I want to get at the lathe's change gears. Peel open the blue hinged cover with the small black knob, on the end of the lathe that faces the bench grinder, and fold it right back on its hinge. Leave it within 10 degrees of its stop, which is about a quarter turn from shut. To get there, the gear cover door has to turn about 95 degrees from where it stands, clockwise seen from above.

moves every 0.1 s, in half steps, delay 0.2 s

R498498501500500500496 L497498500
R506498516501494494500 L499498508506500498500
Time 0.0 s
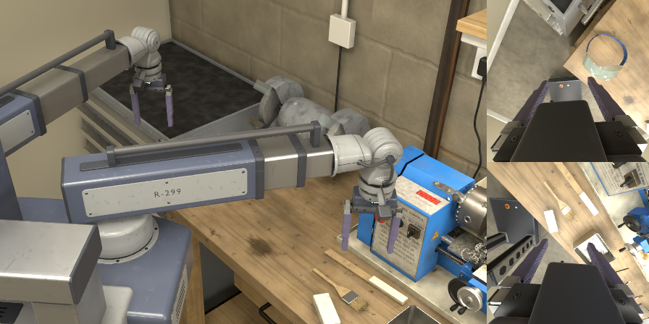C535 R559715476500600500599500490080e534652470 L433715604500600500599500490080e421652582

R519496542503486485492 L499498521515498493500
R527494564502480477500 L498496533521498488500
R530492577504476473487 L496492537524498485500
R529488582506476472500 L498488538525498487500
R529486585507474474495 L496486537527496486500
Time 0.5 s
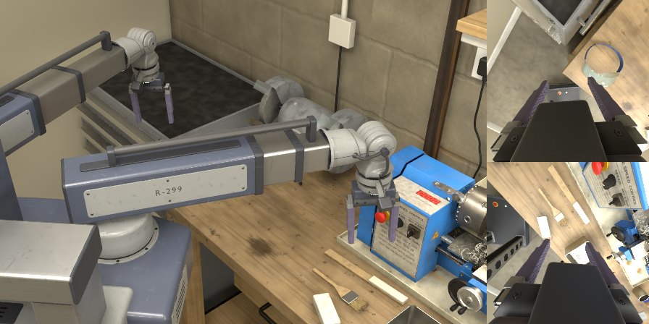C535 R563715485510599502599490500068e533652475 L434714608505599510599496491080e419652580

R524484586507474474500 L496482537525496487500
R520480587507474474496 L495480535525496487500
R515478591506476472500 L497476534525498487500
R511474592507476474495 L495474532525498487500
R507472593508474472500 L493470532527498488500
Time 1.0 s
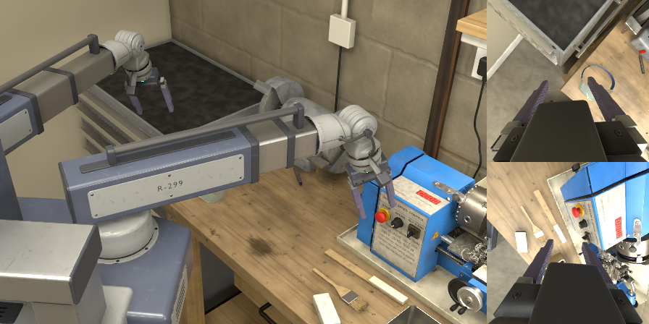C535 R569711506531594511592467520058e528652488 L433711617516594532599487491080e413652576

R504470593508474472497 L491468530527496488500
R500468594508476472500 L493466529527496488500
R495466595510476474500 L492464528525498487500
R489464597510476474500 L490462526525498487500
R485460598511474473500 L489458525527498488500
